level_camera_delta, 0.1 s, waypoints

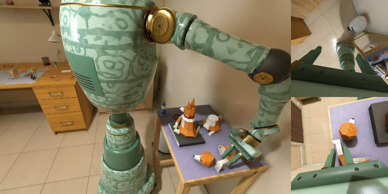R 375 547 368, -46 88 -10, -25 -2 97, 25. L -73 241 1144, 0 100 0, 81 0 -58, 110. Base. Camera 606, 1 53 85, 100 -3 0

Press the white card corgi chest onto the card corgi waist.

R500499499500500500500 L500499500 B500500500
